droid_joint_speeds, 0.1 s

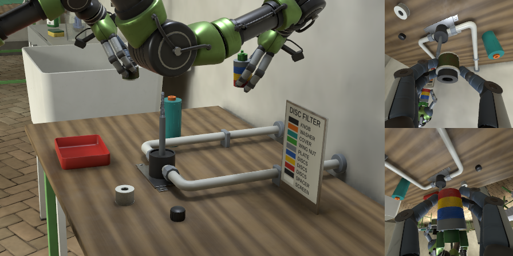R joints 5 27 81 49 -99 148, 584 -146 277, -37 32 -87, -64 -77 0, 37, tips 0 -26 145, 12 27 147, -12 27 146. L joints -21 -21 136 -30 -76 -100, 430 115 277, 41 -35 -85, 64 77 -1, 35, tips 0 26 145, 12 -27 146, -12 -26 146. Torso joints 733. Base. Camera -310 -1112 594, 58 75 -32, 80 -60 3

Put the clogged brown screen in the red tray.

[0.00, 0.00, 0.01, 0.00, 0.00, 0.00, 0.83, 0.000, 0.000, 0.000, 0.000, 0.000, 0.000, 0.000, 0.000, 0.000, 0.02, -0.26, -0.20, -0.41, -0.05, 0.79, 0.84, 0.000, 0.000, 0.000, 0.000, 0.000, 0.000, 0.000, -0.010, 0.000, 0.000, 0.000, 0.000, 0.00]
